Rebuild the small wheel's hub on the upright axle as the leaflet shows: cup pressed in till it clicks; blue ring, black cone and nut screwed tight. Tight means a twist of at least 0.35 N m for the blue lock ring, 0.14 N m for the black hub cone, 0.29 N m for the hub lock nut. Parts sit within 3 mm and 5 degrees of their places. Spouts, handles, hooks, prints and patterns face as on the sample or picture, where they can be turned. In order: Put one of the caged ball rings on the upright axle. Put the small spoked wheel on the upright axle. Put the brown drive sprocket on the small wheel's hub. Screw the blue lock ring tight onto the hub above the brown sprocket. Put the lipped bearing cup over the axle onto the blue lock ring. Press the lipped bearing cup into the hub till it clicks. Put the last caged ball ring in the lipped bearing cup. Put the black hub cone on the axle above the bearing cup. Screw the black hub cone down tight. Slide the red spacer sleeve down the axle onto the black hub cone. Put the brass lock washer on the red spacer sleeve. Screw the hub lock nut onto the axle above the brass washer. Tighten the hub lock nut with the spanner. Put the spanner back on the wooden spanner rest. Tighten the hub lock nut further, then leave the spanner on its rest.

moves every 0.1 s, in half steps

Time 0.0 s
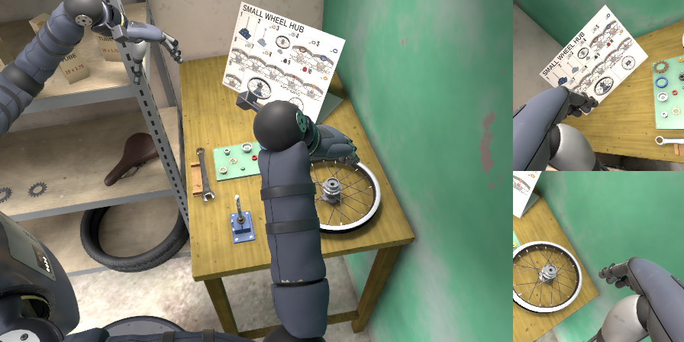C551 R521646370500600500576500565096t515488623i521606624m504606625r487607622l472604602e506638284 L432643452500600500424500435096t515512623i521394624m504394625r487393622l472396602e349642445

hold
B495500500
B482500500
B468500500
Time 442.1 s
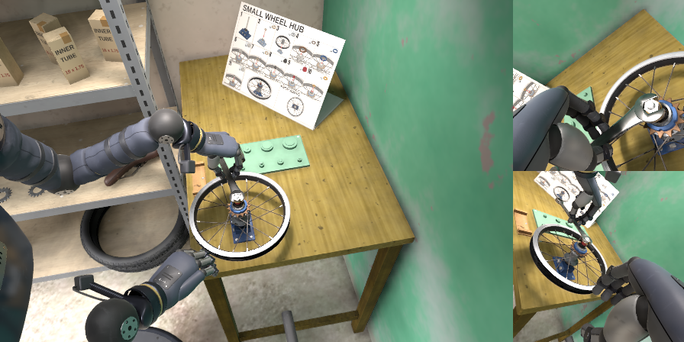C551 R458681333514596524550472582040t515520624i521575625m504574626r488575622l473577609e433673227 L472689405501600504405502469011t515469625i523442625m505443625r490457556l478458551e376674396

R500496490500502500500 L509498502500508500500t500471488
R500496490 L509498502500508498500
R498494492498502500500 L509498504500508498500
R498494492 L511498504502508500500
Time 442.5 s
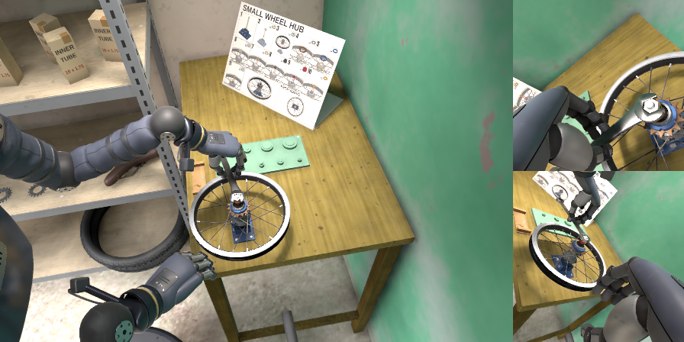C551 R458680331515596523551472581040t515520624i521575625m504574626r488575622l473577609e432673226 L473689406501600504403502475011t515469625i523442625m505443625r490457556l478458551e376673398

R498496492500502500500 L511498502502506500500
R500496490500502502500 L509498502500508498500
R498494490 L509498502500508498500
R498494490498502500500 L511498502500508500500
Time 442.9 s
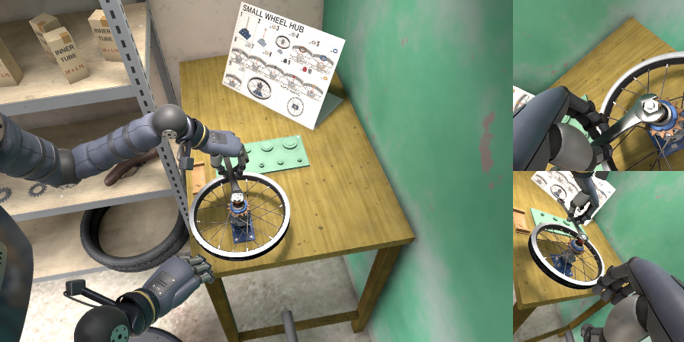C551 R457678329514596523553473581040t515520624i521575625m504574626r488575622l473577609e432672225 L474689406501600504402502480011t515469625i523442625m505443625r490457556l478458551e376672399

R498496490 L511498502500510500500
R500496492500502500500 L513498501500512498500
R498496492500502500500 L515498503501512498500
R498494490 L515498503502514500500
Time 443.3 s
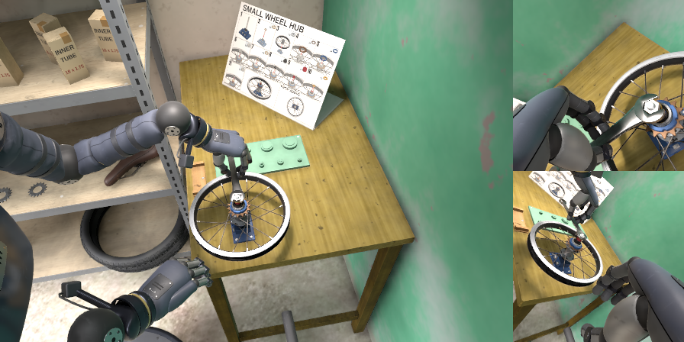C551 R456677327515596522554473580040t515520624i521575625m504574626r488575622l473577609e431672224 L476689406502600504401502488011t515469625i523442625m505443625r490457556l478458551e377671401

R500494490498502500500 L513498501500514500500
R500496490 L513498501500512498500
R498496492 L513498501500510498500
R499496494500502502500 L508498500500508498500
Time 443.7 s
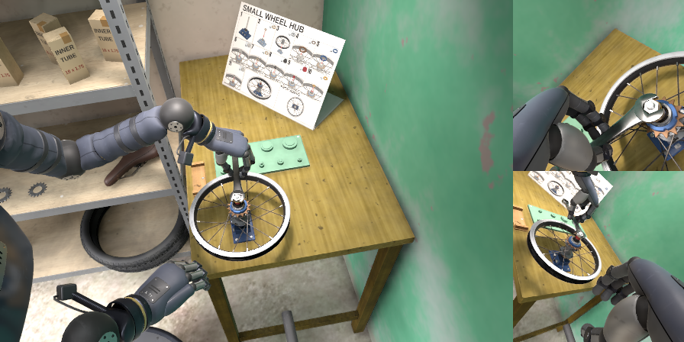C551 R456676325515597522555474579040t515520624i521575625m504574626r488575622l473577609e431672223 L478689406502600504400502496011t515469625i523442625m505443625r490457556l478458551e379670404

L506498501
R502500500500500500500
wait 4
R504502501
hold
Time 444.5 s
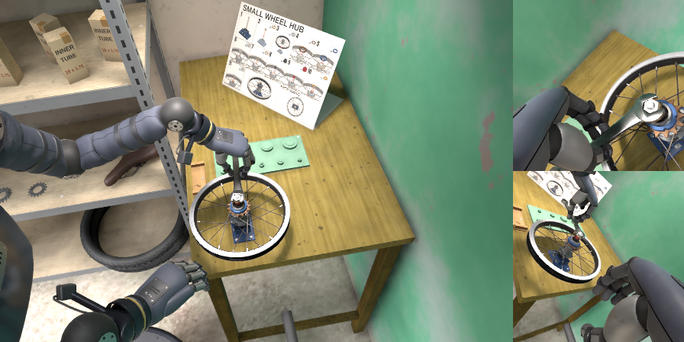C551 R456676324515597522555474579040t515520624i521575625m504574626r488575622l473577609e431672223 L478689406502600504400503497011t515469625i523442625m505443625r490457556l478458551e378670404

R502500500
hold
hold
L508498500500502500500t501469487
L512498499500510500500
